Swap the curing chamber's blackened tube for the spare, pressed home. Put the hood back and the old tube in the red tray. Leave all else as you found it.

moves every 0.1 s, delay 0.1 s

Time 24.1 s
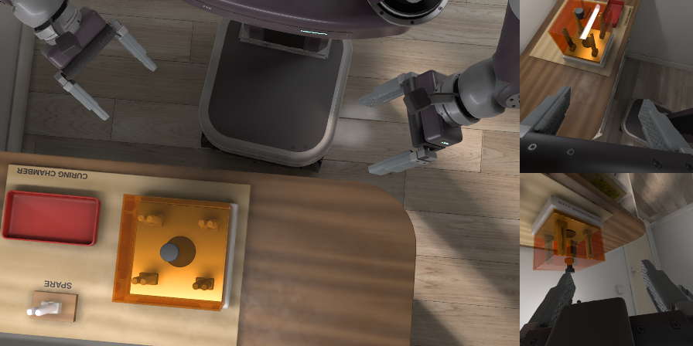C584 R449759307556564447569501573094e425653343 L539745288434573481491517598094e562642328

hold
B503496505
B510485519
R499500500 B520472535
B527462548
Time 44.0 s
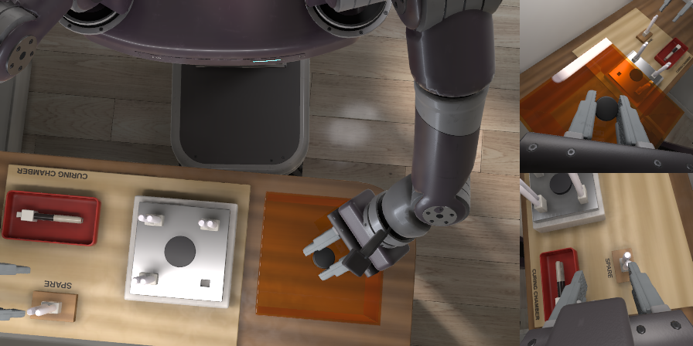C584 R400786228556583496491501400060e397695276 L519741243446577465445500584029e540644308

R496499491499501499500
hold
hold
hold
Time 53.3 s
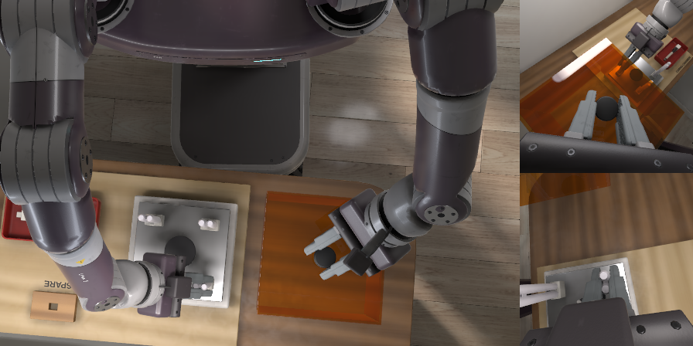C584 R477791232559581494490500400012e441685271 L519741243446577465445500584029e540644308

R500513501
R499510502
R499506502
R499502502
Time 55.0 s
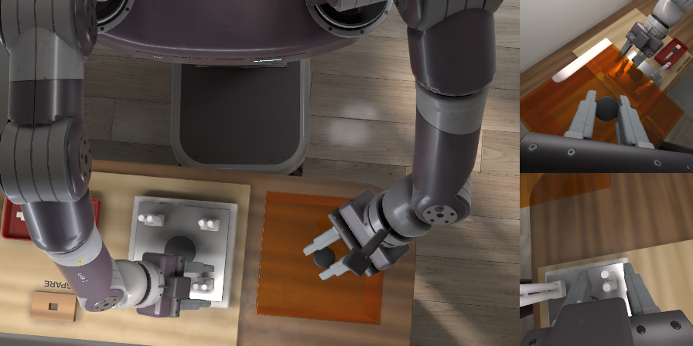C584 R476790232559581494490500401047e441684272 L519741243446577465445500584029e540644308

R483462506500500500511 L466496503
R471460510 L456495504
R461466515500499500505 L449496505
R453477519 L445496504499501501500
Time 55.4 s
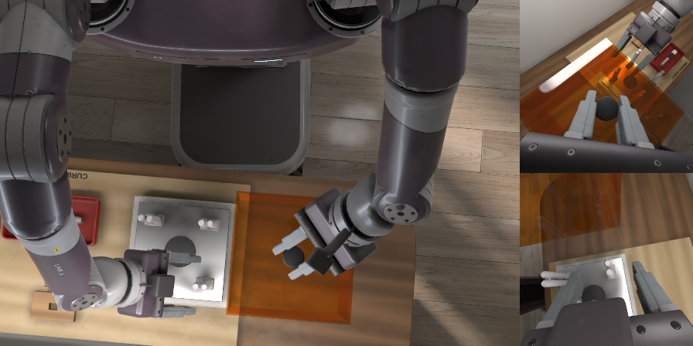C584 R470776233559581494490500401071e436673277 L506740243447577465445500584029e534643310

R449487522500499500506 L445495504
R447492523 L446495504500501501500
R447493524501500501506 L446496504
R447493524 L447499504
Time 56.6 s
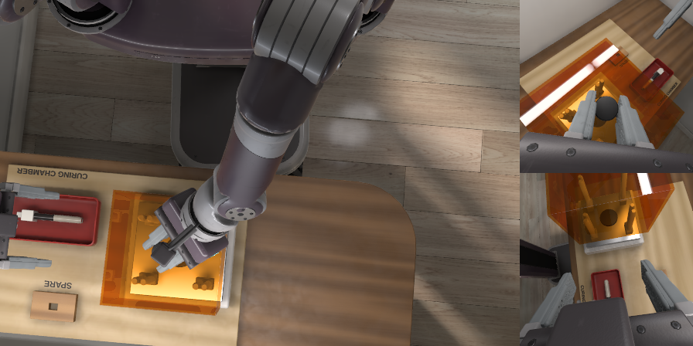C584 R418765255559581494491500400093e407663293 L461761245446577465446500584029e511658299

L502521502
L501516502
L502514502
L502512501
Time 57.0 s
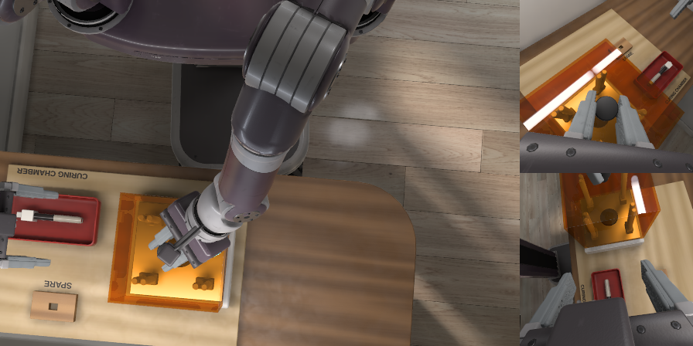C584 R418765255559581494491500400093e407663293 L461772245446577465446500584029e509666295

L502510502
hold
L502500502
hold
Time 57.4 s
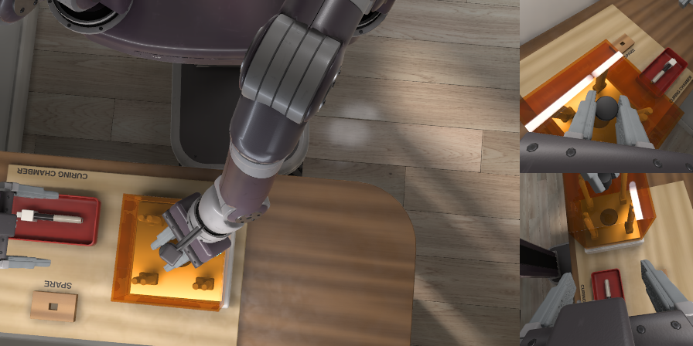C584 R418765255559581495491500400093e407663293 L461776245446577465446500584029e508669293

hold
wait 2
R502498502
hold
hold
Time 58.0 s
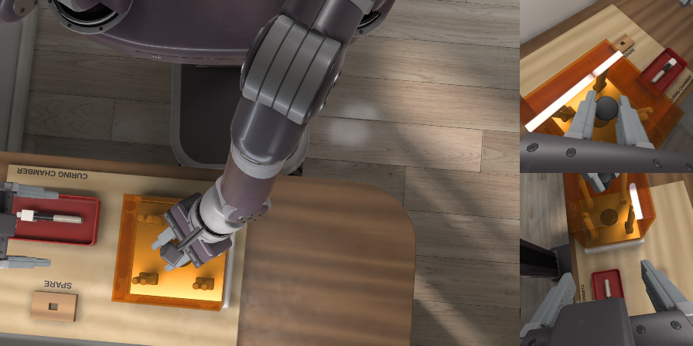C584 R418765255559581495491500400093e407663293 L462776245446577465446500584029e508669293

hold
L500500501500500500532
hold
hold
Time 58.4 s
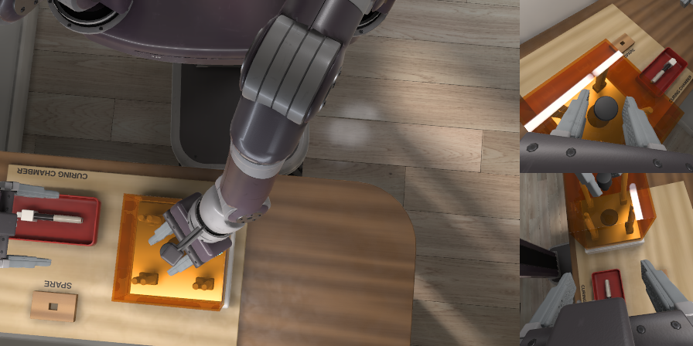C584 R418765255559581494491500400093e407663293 L461776245446577465446500584060e508669293

R502499501
L503497502499500500503
L505492504
R501499501 L509484507500500500508
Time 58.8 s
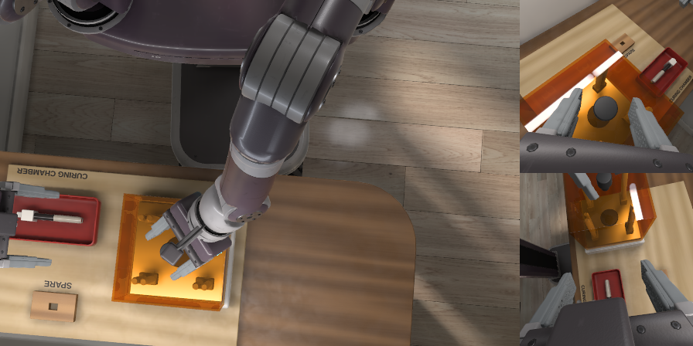C584 R418765255559581495491500400093e407663293 L462776246446576465446500584064e508669293

L515475510
L519466513500500500511
L522460515
L523459515500500500508
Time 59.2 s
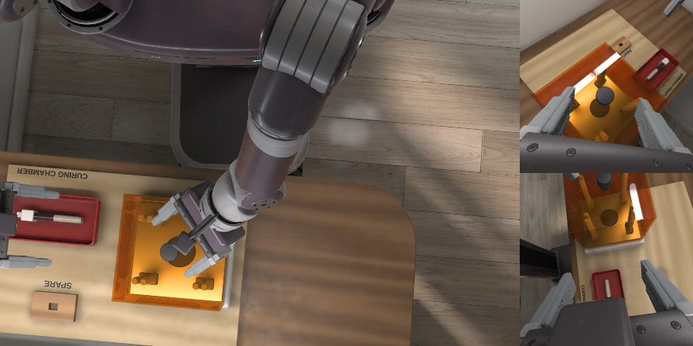C584 R418765255559581495491500400093e407663293 L468764250446576465446500584083e513660299

L522463514
L517471512501500500503
L511480509
L506489505
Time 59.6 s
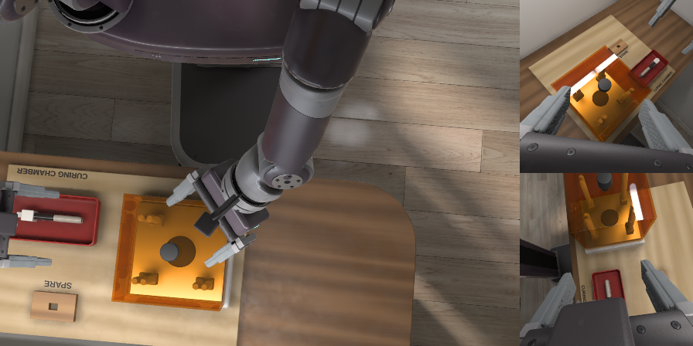C584 R418765255559581495491500400093e407663293 L476750255446576465446500584094e520648310

hold
hold
hold
L502499502
hold
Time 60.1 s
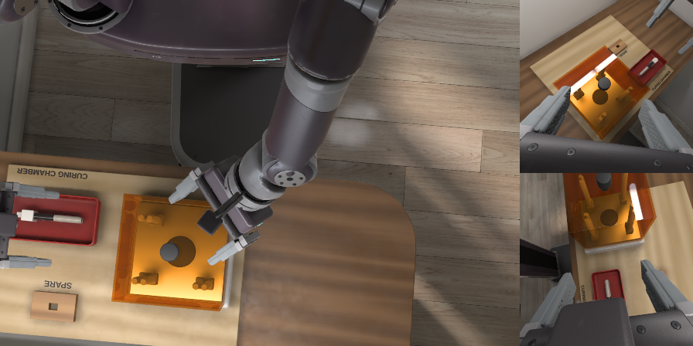C584 R418765255559581495491500400093e407663293 L476749255446577465446500584094e522646312

hold
hold
hold
hold
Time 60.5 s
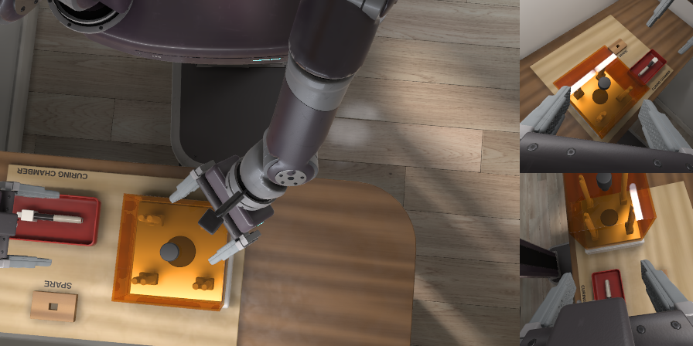C584 R418765255559581494491500400093e407663293 L476749255446577465446500584094e522646312

hold
L501499501
hold
hold
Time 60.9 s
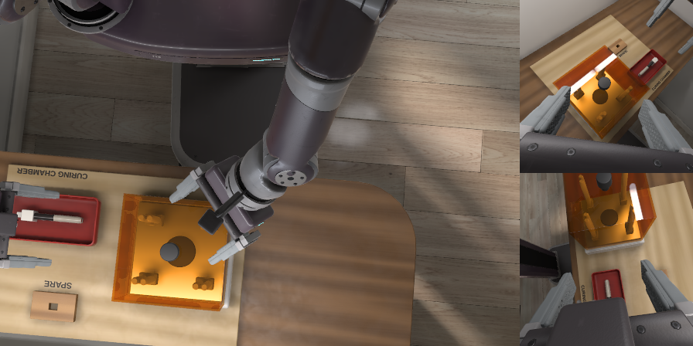C584 R418765255559581495491500400093e407663293 L476749255446577465446500584094e522646312

done
